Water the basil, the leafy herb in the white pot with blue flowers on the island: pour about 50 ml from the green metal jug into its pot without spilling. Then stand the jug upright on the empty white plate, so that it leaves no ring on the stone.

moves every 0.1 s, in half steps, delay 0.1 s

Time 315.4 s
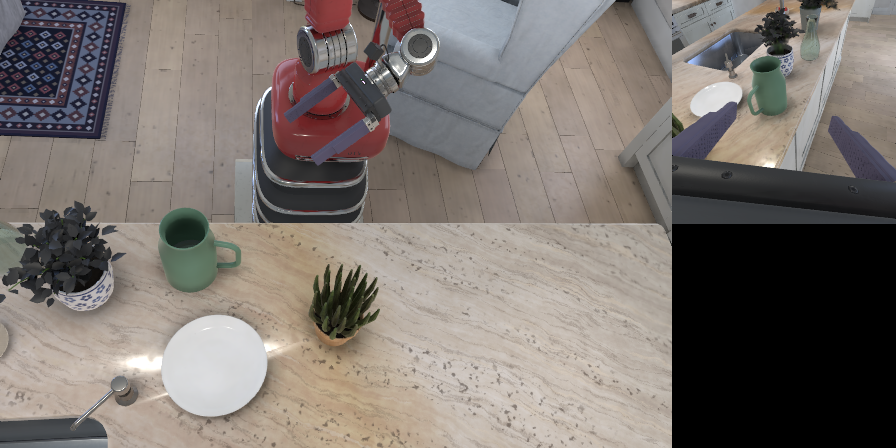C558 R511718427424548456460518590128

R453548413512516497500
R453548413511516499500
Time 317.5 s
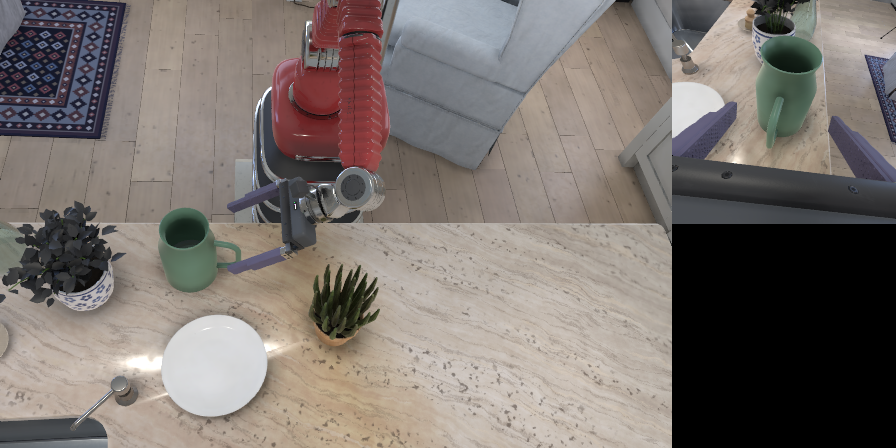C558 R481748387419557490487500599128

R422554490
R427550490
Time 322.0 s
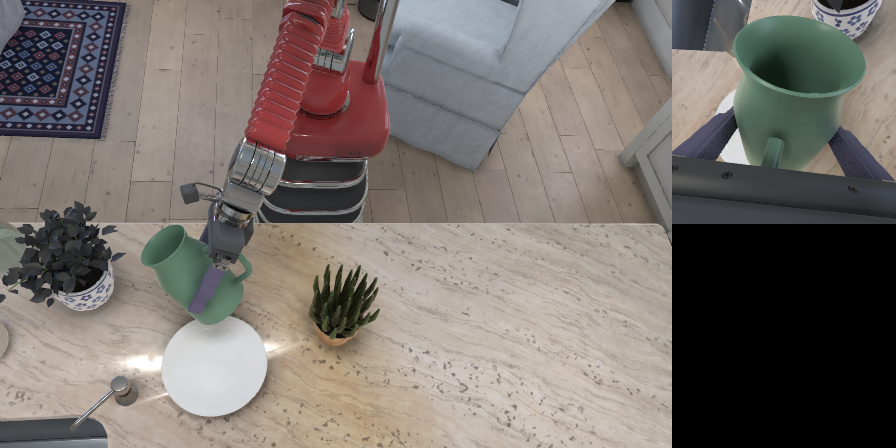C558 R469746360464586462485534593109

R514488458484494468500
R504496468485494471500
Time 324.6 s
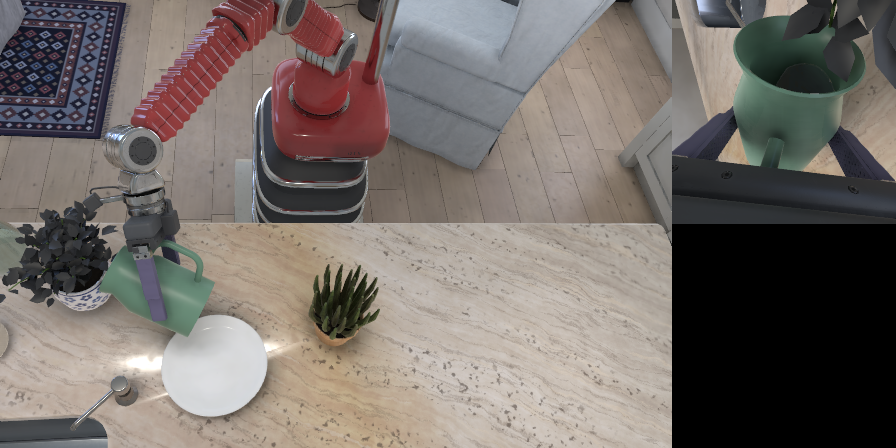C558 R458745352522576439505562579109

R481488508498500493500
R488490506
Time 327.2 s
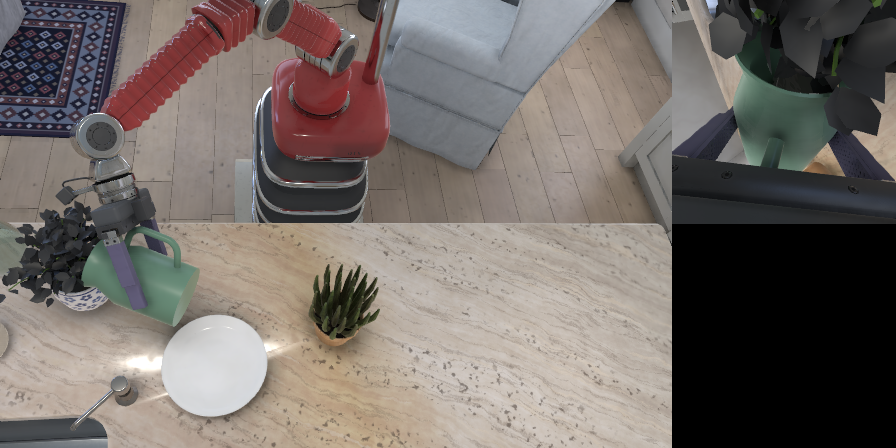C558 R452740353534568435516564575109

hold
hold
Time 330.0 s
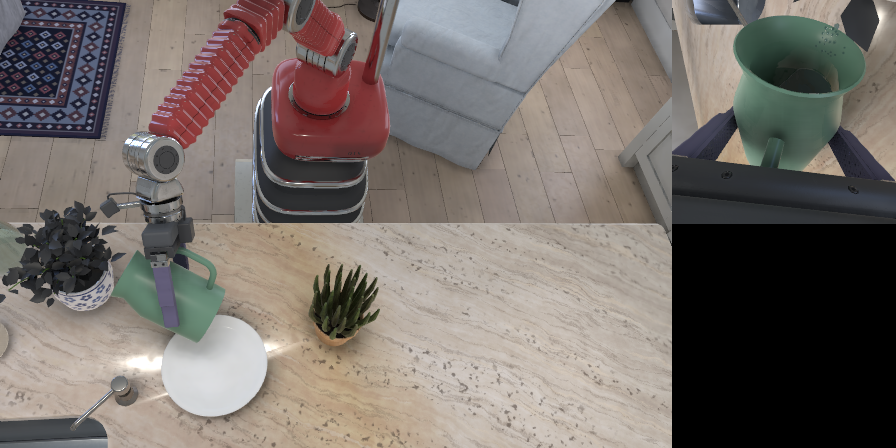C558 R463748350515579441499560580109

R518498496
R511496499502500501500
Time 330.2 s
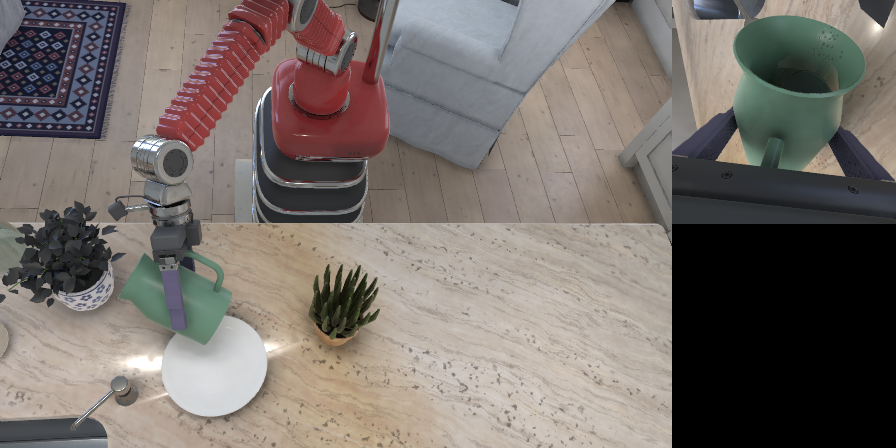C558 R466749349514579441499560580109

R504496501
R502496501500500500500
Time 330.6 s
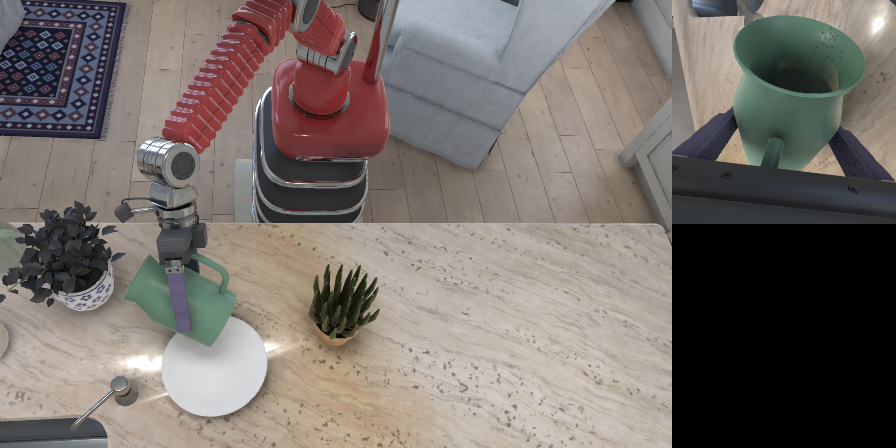C558 R468749349513580442498559581109

R502494501500498503500
R503492500500498507500
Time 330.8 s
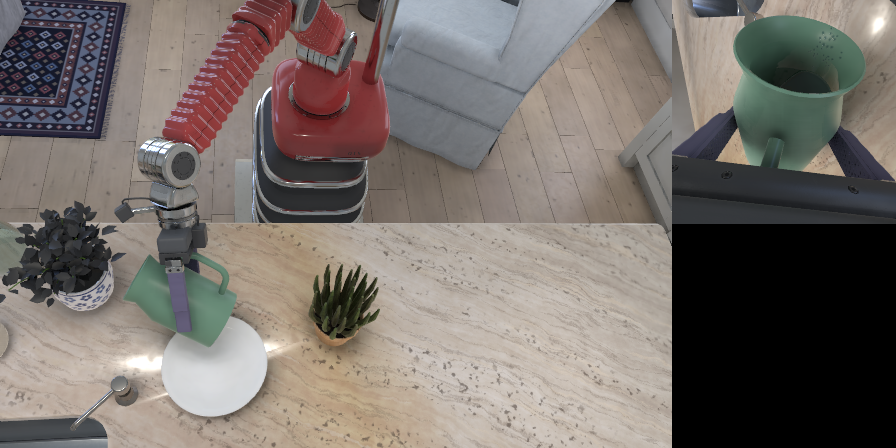C558 R468749349513580441498559581109

R506486499499494512500
R508482499498492516500
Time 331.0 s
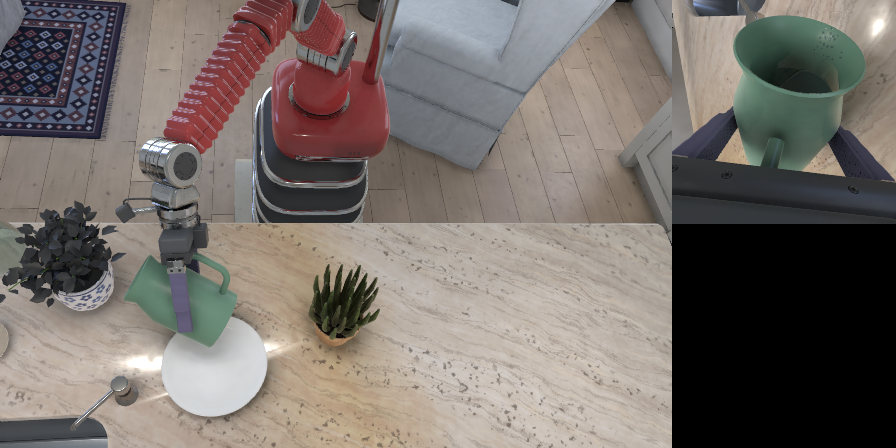C558 R468749348512580442496559581109

R511480499499490522500
R515476497498486526500
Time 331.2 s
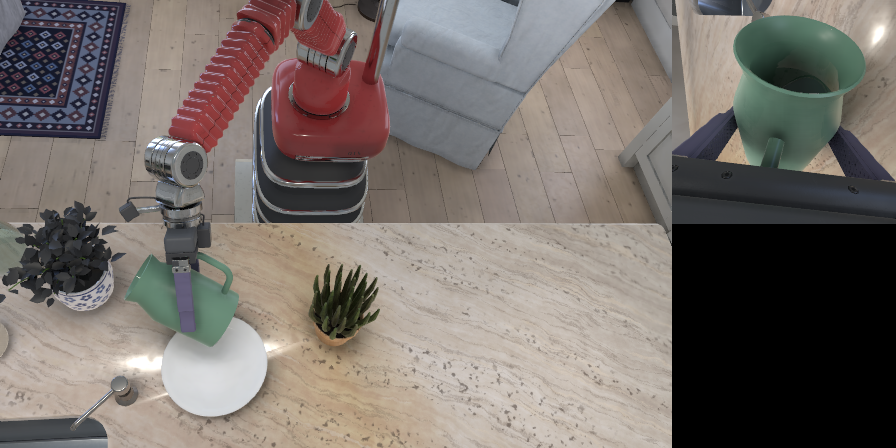C558 R469748348510581442492559580109

R515474494497484530500
R516476492497484533500
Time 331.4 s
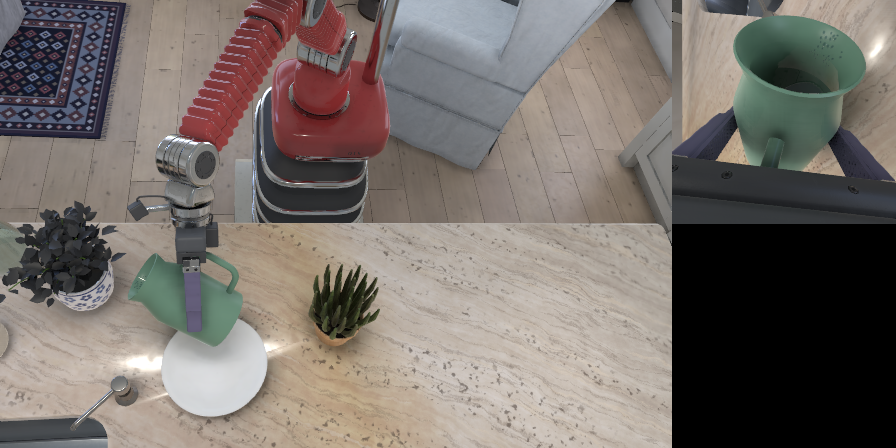C558 R470746348505581442484558580109

R517480488497484533500
R515486484498484532500
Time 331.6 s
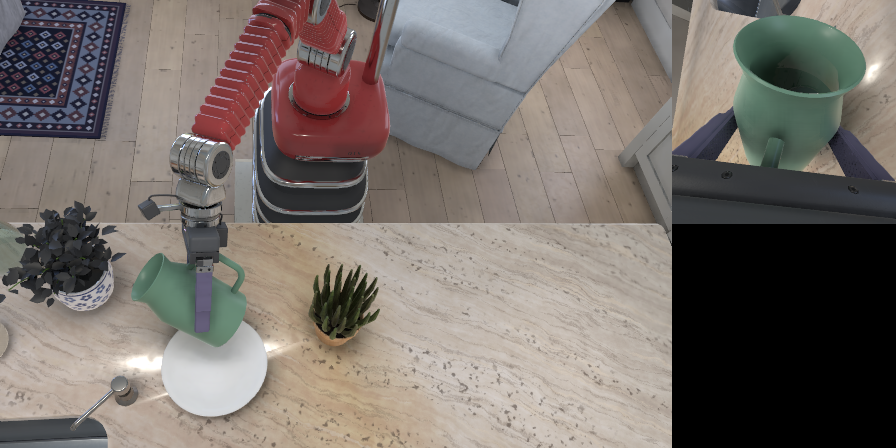C558 R472744347497581441469556577109

R510496480500484533500
R510500477499484534500
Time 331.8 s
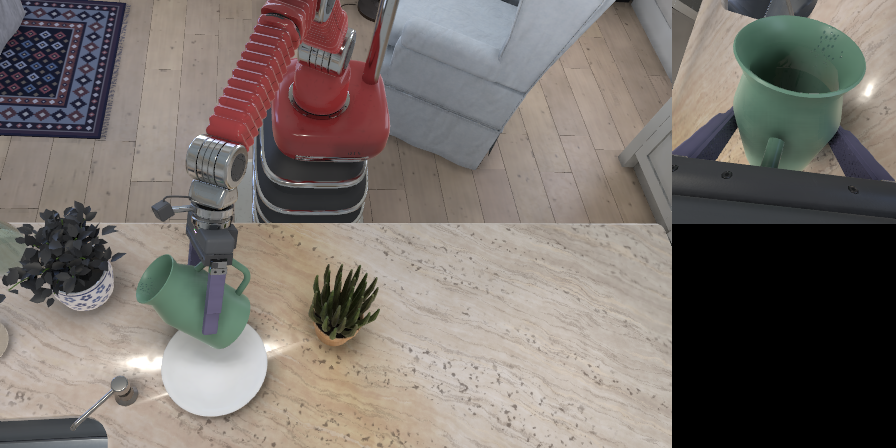C558 R473743345493580440461553575109

R508502476497484533500
R508502476497482533500
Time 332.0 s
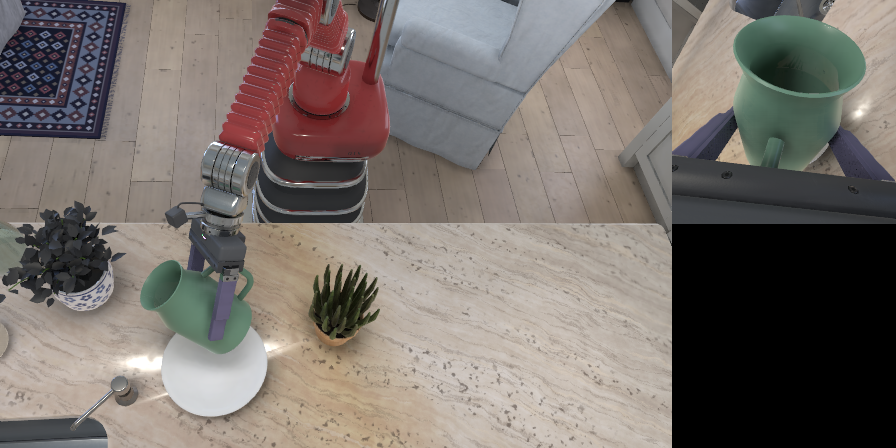C558 R474743343486579440450547573109

R508502473497482533500
R508502473497484533500
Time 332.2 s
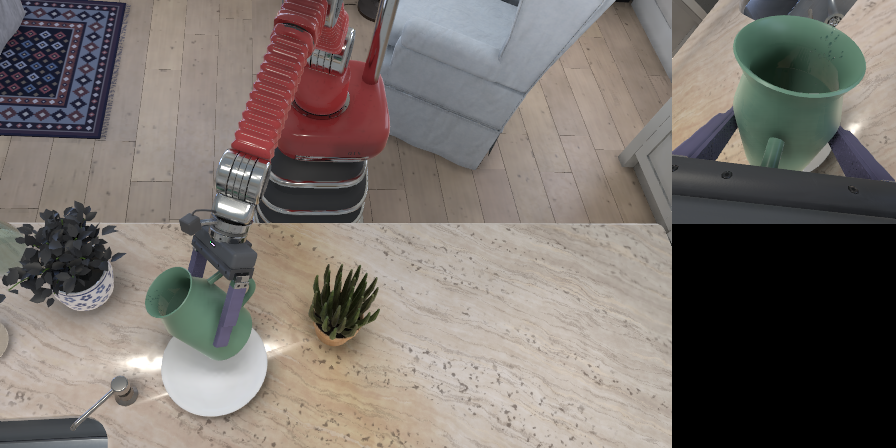C558 R475744340480576438440541569109

R509502475497484533500
R509502475498484532500
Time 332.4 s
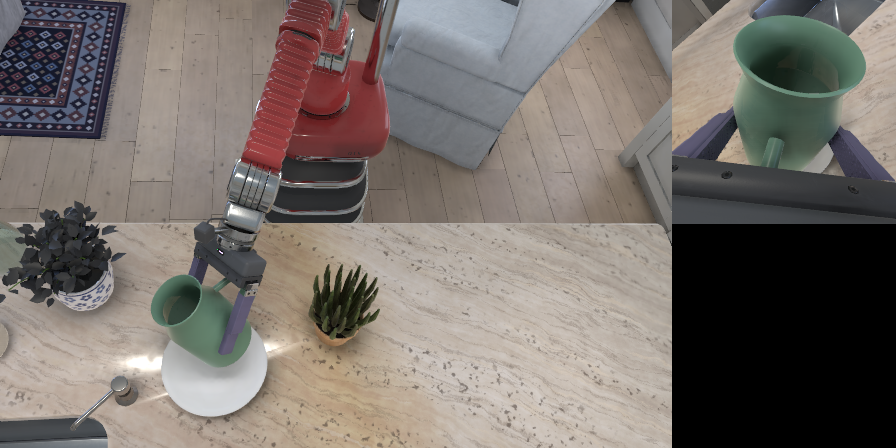C558 R476744336474572436429531563109

R508508476498484532500
R506514479498484532500
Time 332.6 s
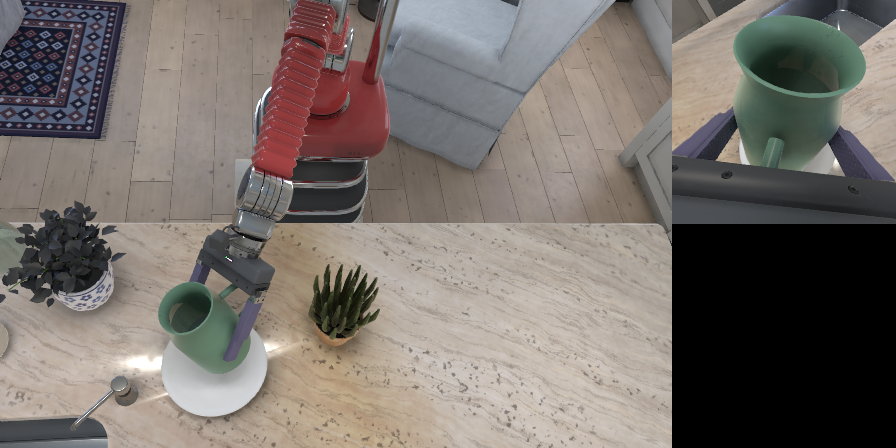C558 R477745334469568434422522559109

R504528488498486529500
R502538494499488524500
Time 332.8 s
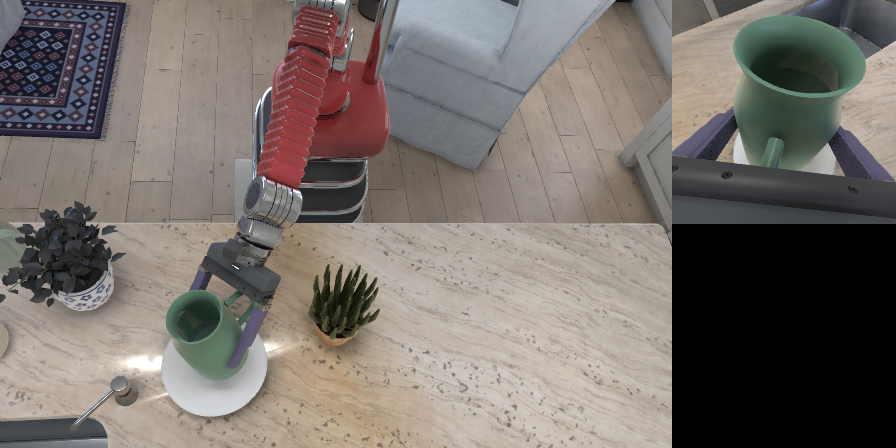C558 R478747331465564432417513554109

R500544500498490519500
R499540502499494514500
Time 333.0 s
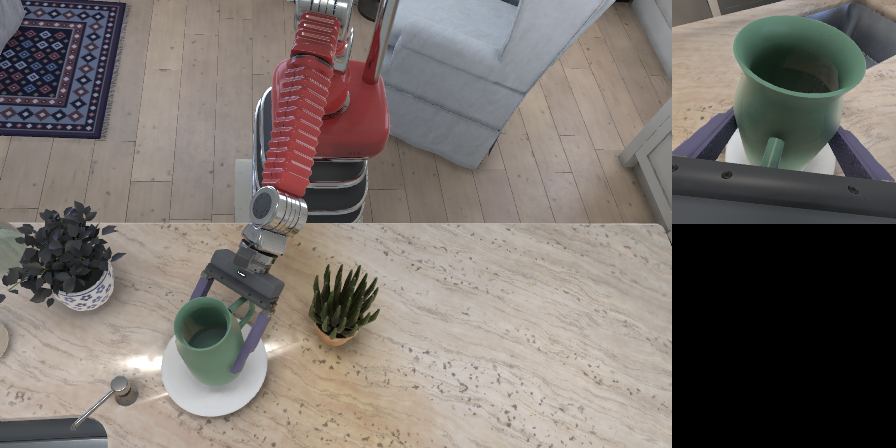C558 R478750330463561430414507551109

R499536502500496507500
R500528500500498503500
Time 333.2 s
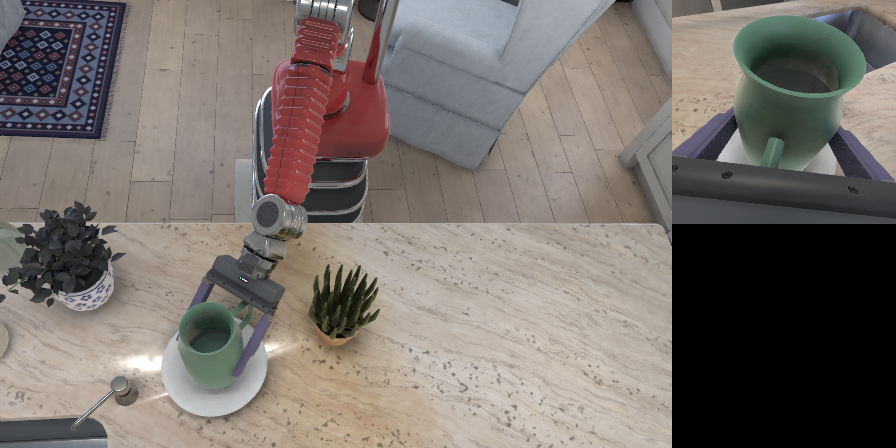C558 R478757330461558428412501548109

R499520502
R500512503
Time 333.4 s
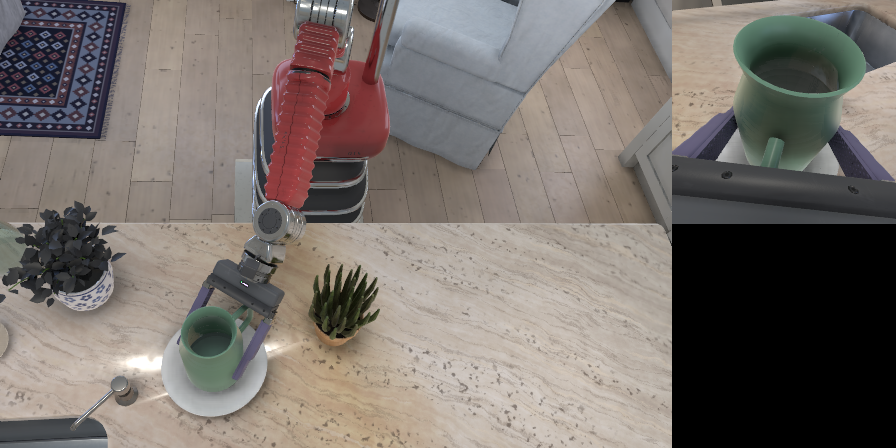C558 R478760330462558428412500547109

hold
hold
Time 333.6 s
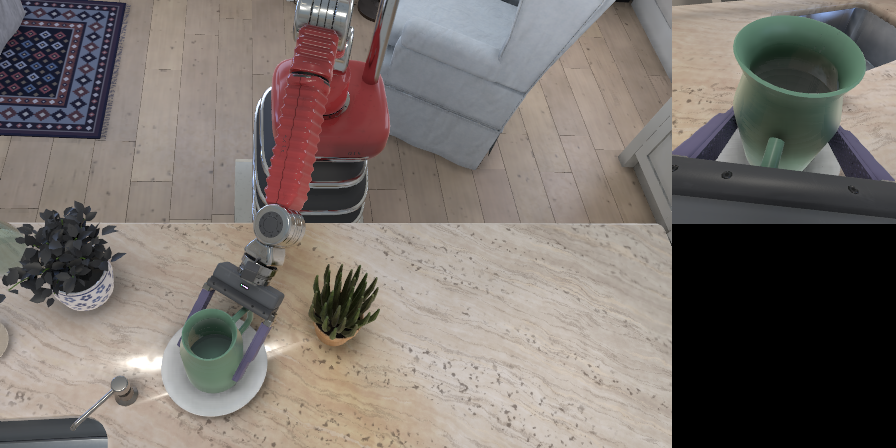C558 R478762330462558428412500547109

hold
R500496500499500502519
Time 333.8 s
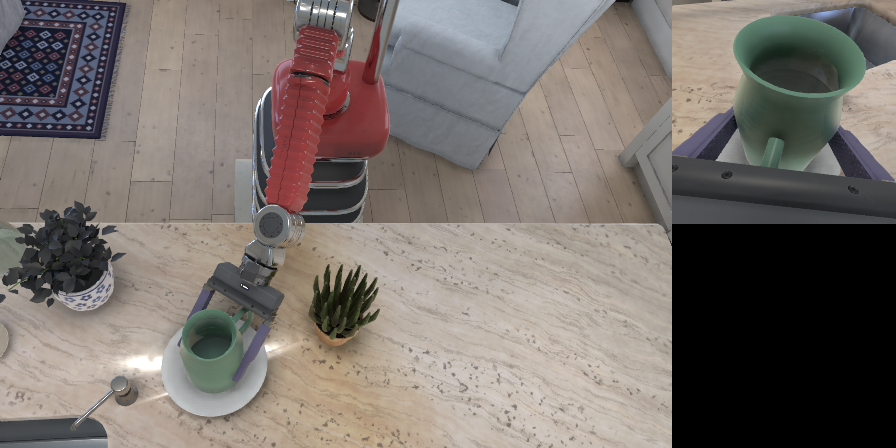C558 R478763330462558428412500547109

hold
hold
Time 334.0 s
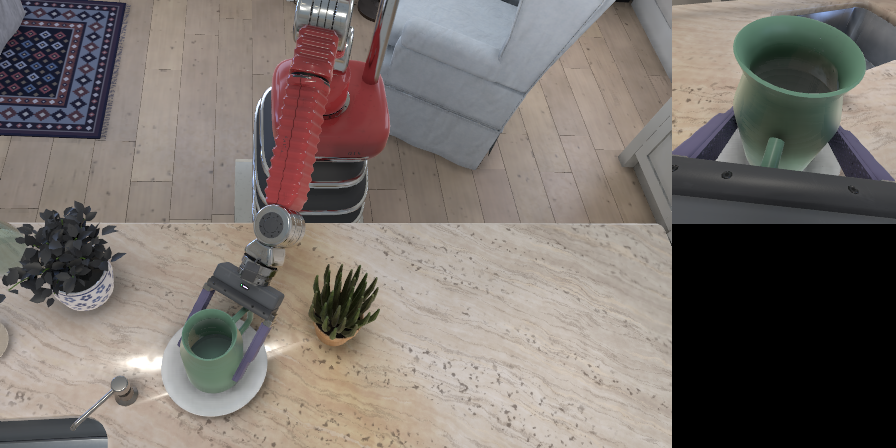C558 R478762330461558428412500547109

hold
hold
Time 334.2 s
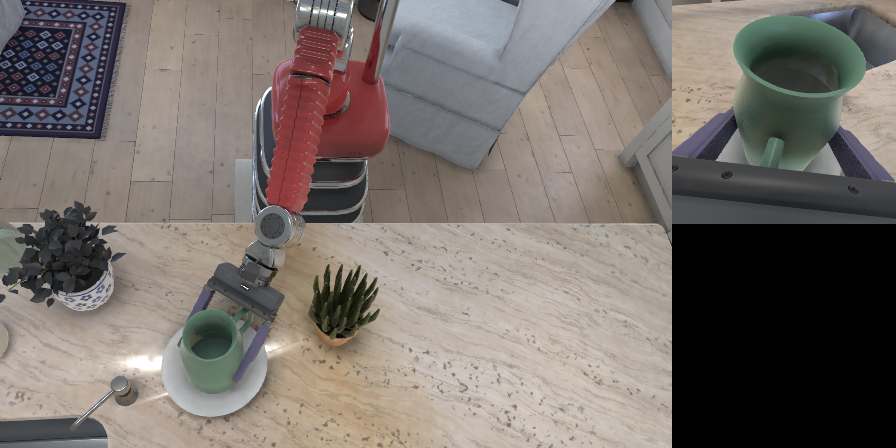C558 R478763330461557428412499547109

hold
hold
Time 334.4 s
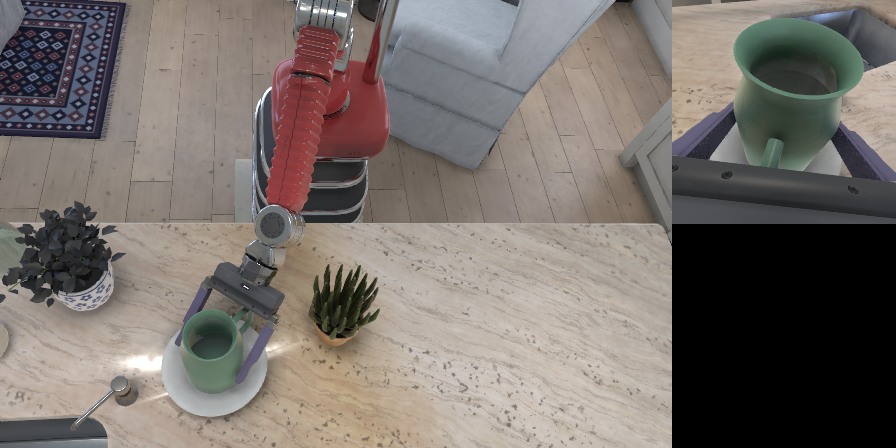C558 R478762330461557428412499547126

hold
R501496506
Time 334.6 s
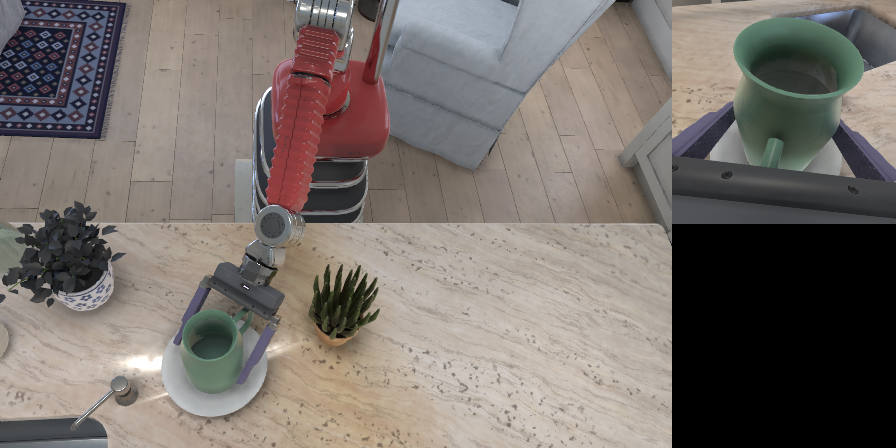C558 R478762330461557428412499547128

R506490512
R512478524
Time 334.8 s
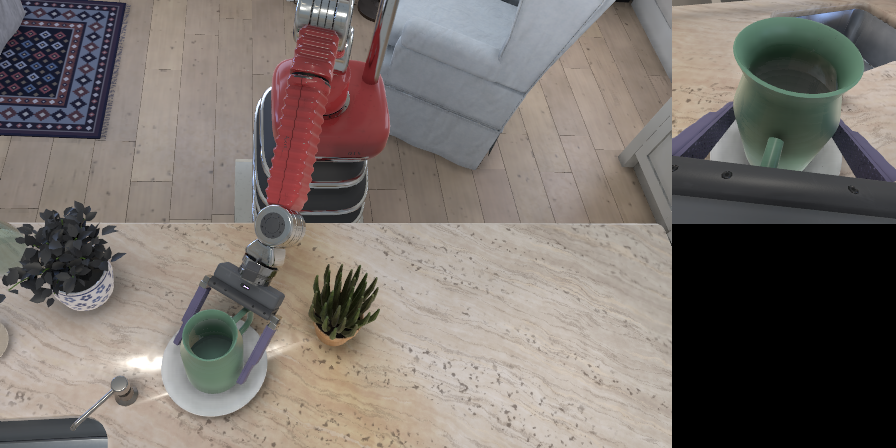C558 R478762330461557428412499547128

R519468537
R525456549
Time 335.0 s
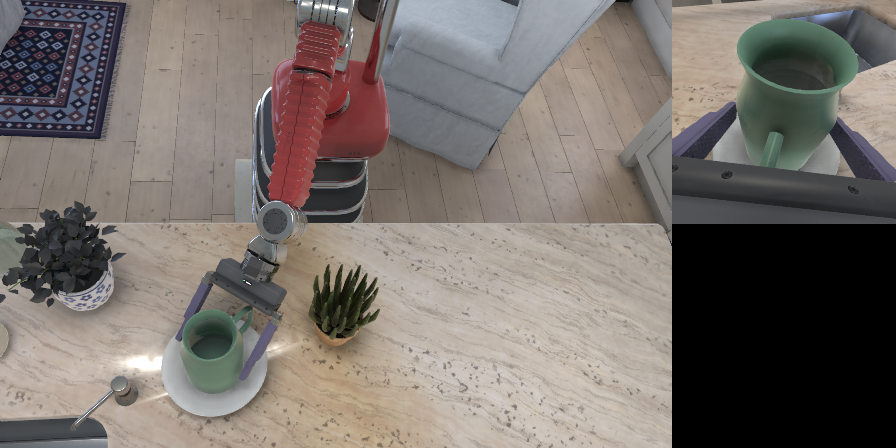C558 R480760332461557428412499547128

R530446556
R527432551
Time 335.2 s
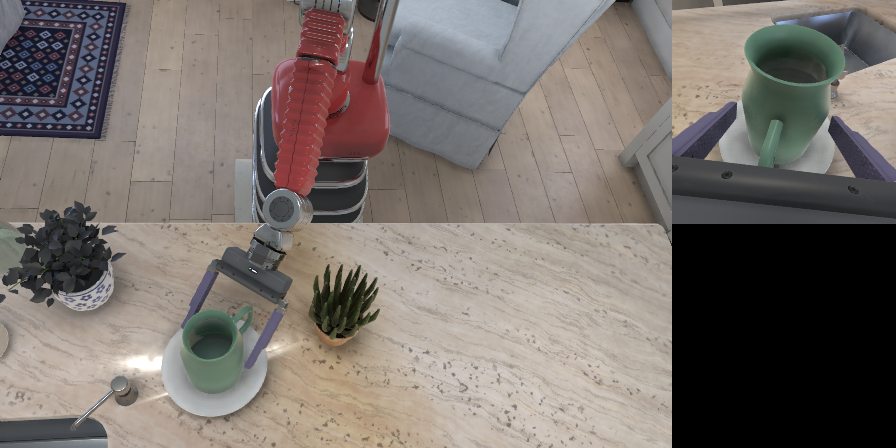C558 R482756337461557428412499547128

R518414536
R511402521
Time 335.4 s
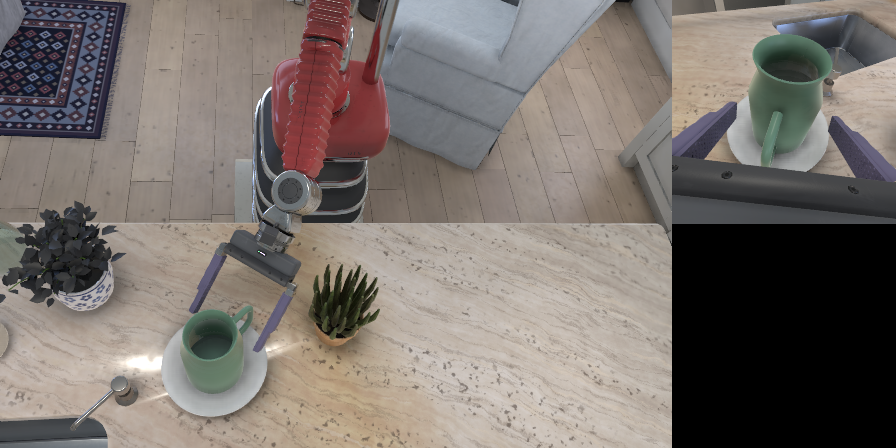C558 R485750343461557428412500547128

R507396510501500498500
R505404506
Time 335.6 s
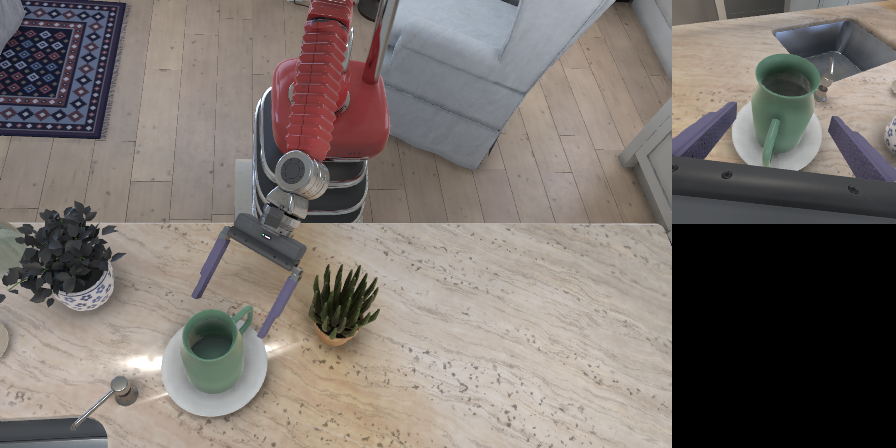C558 R486739345461557428412499547128

R502416504
R502436504
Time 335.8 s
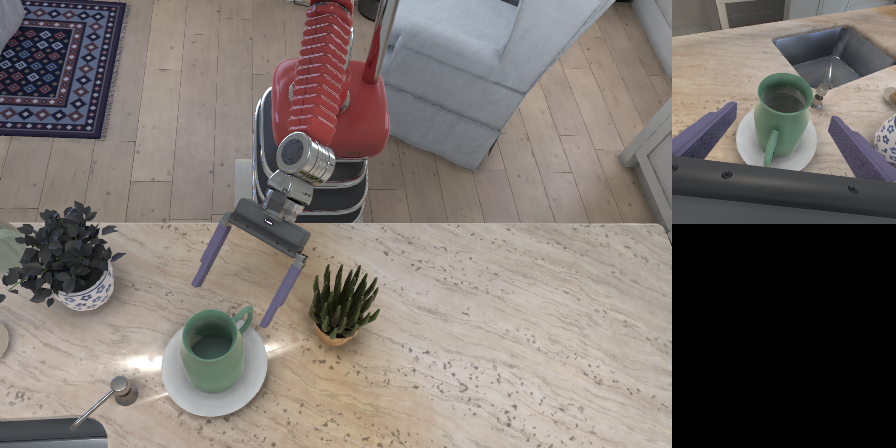C558 R487729346461557428412500547128

R500456503
R502476501
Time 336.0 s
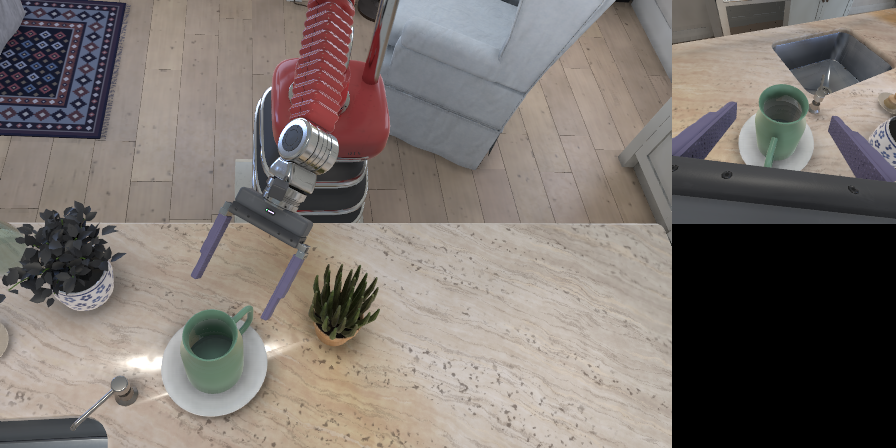C558 R487724346461558428412500547128

hold
hold
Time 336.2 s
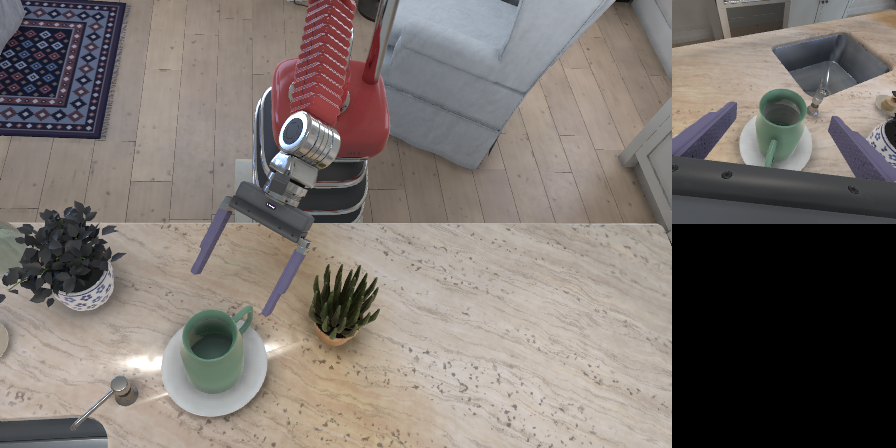C558 R487720346461558428412500547128

hold
hold
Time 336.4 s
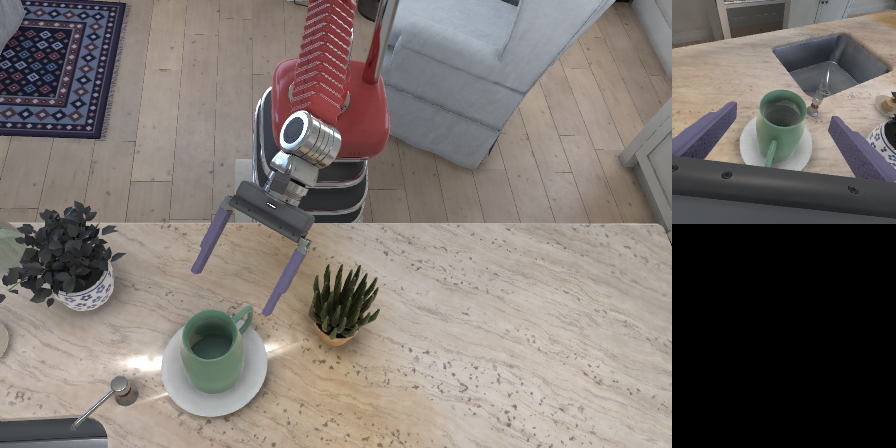C558 R487719346461558428412500547128

hold
R497498500
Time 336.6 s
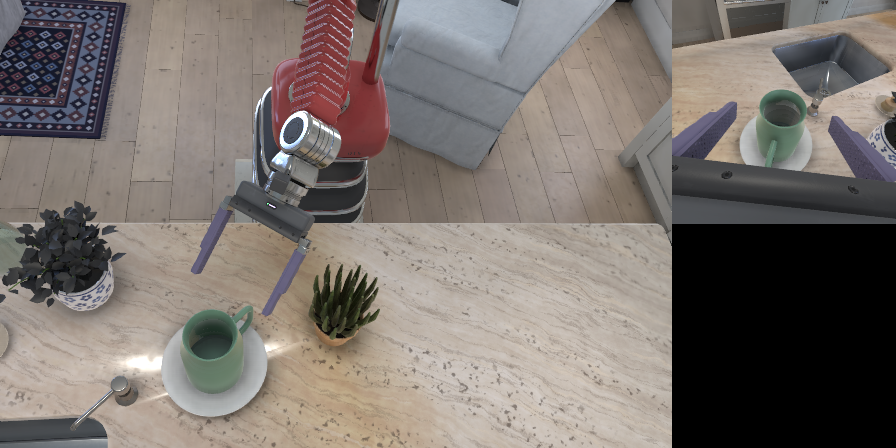C558 R487719346461557428412500547128

hold
hold
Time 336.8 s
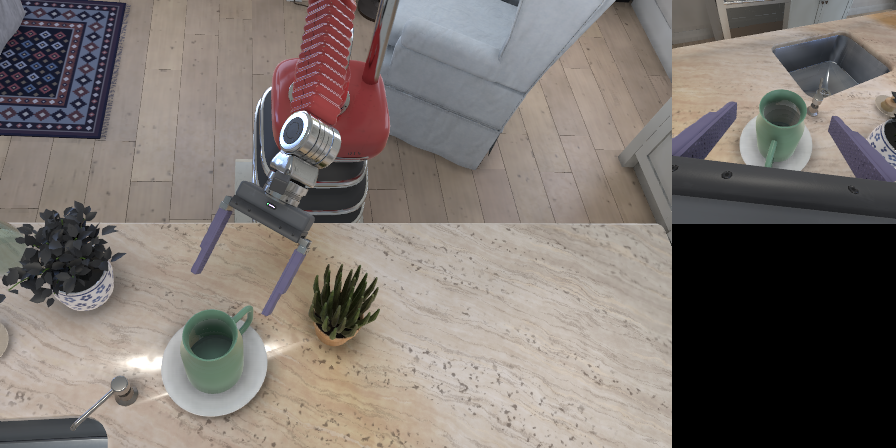C558 R487719346461557428412500547128

hold
hold
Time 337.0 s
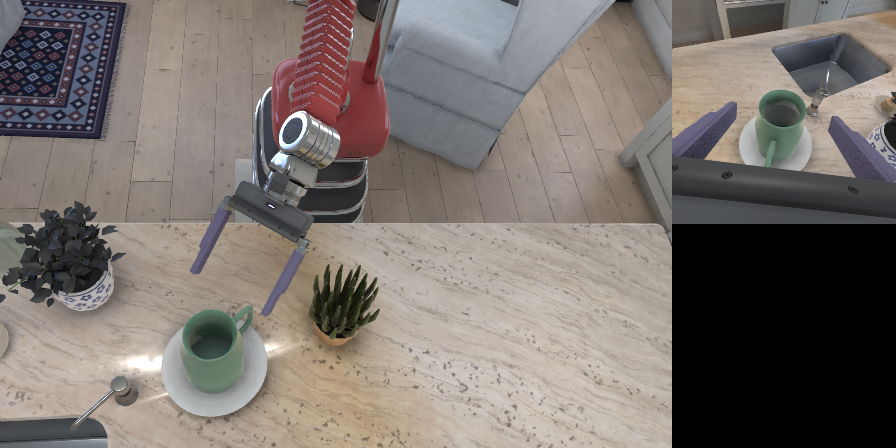C558 R487719346461557428412500547128

hold
hold
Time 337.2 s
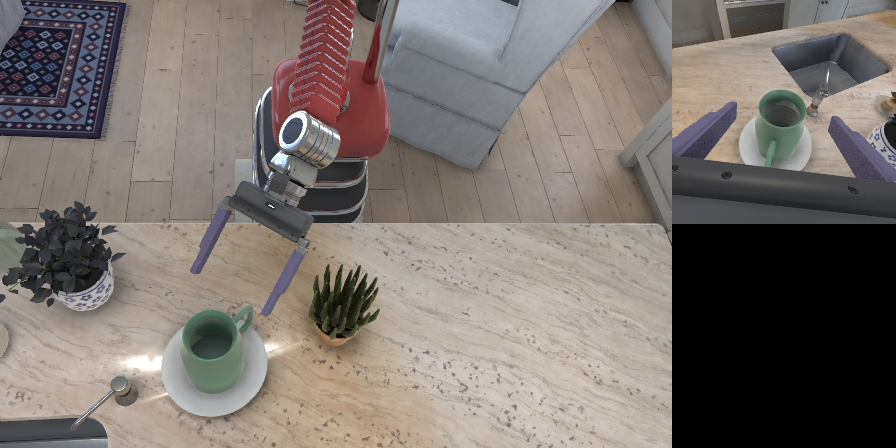C558 R487719346461557428412500547128

hold
hold
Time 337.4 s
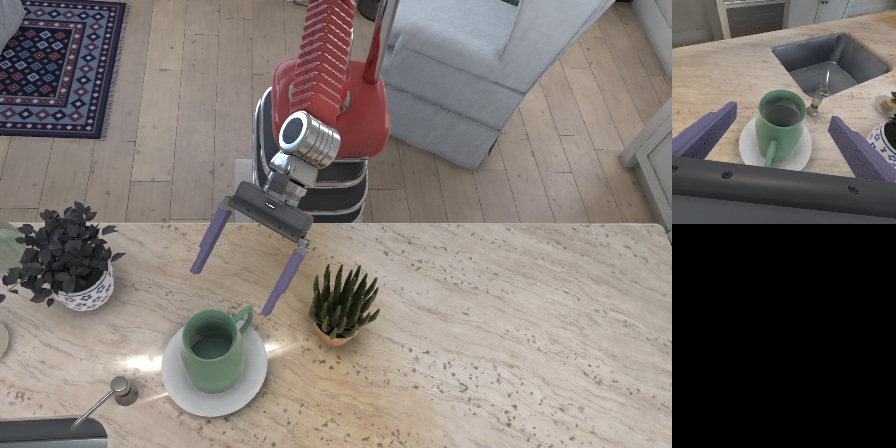C558 R487719346461557428412500547128

hold
hold
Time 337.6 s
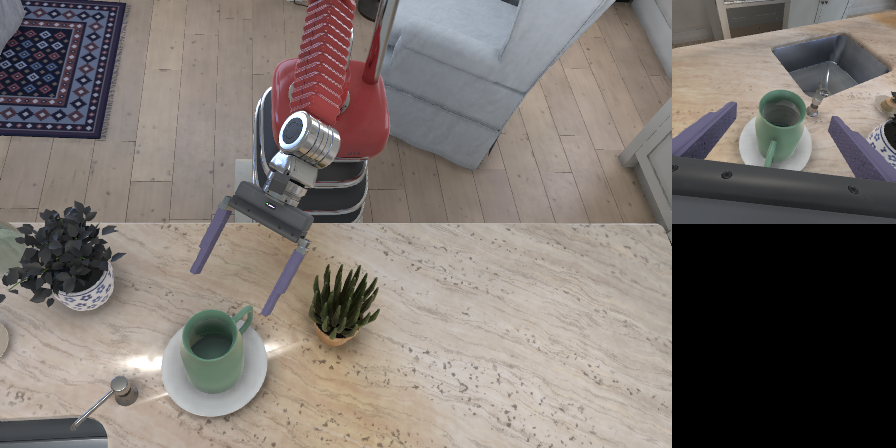C558 R487719346461557428412500547128

hold
hold
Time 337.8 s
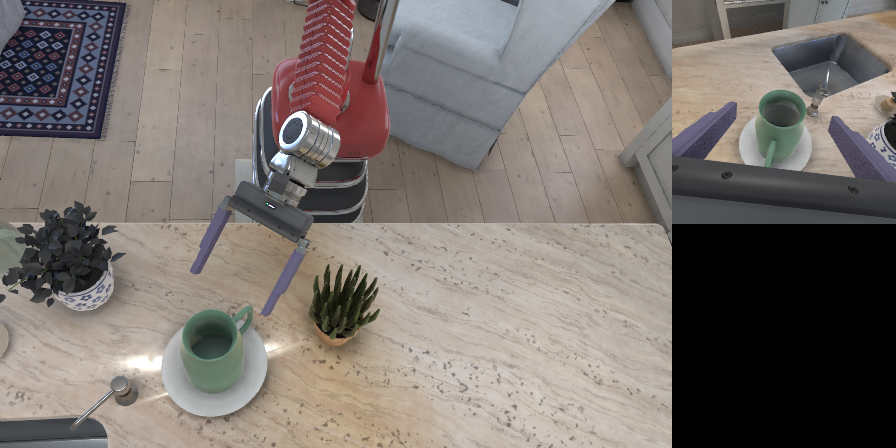C558 R487719346461557428412500547128

hold
hold
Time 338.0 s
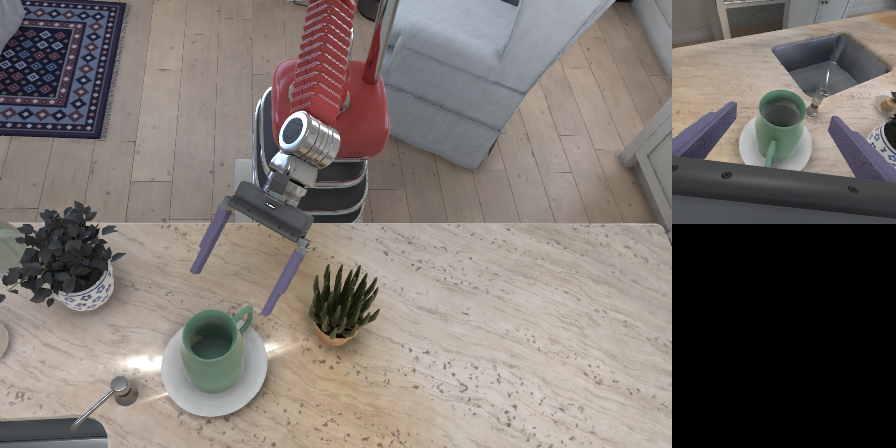C558 R487719346461557428412500547128

hold
hold
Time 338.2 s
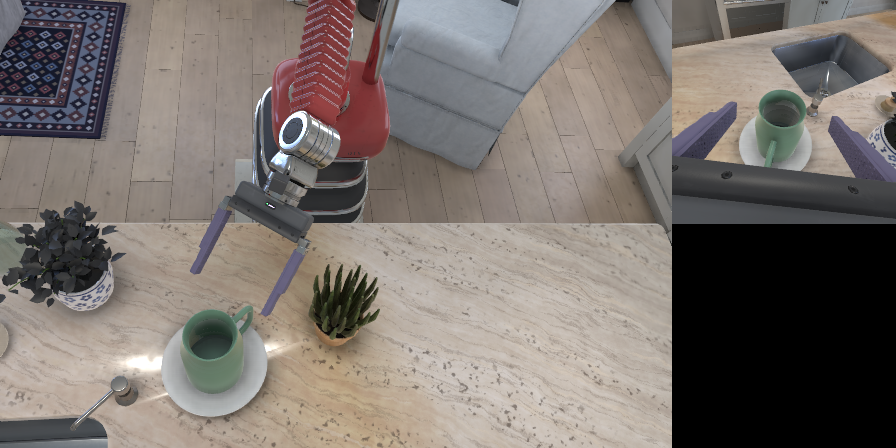C558 R487719346461557428412500547128

done
